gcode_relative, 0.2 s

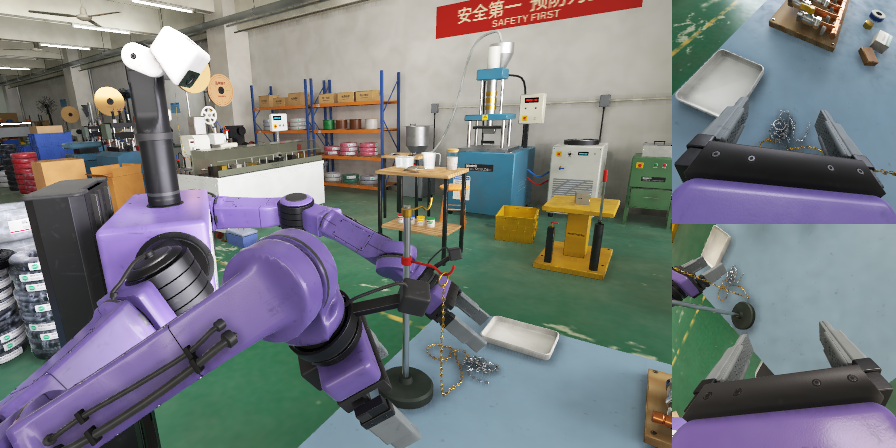R 309 -498 194, 55 21 -81, -8 -95 -31, 94. L 613 -256 76, 61 -51 -60, -64 -77 0, 94. Camera 153 -847 494, 28 92 -26, 95 -30 -4

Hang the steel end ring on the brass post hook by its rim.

T2 G91 G1 X1.1 Y0.6 Z-2.7 A0.0 B0.0 C0.8 S94.0
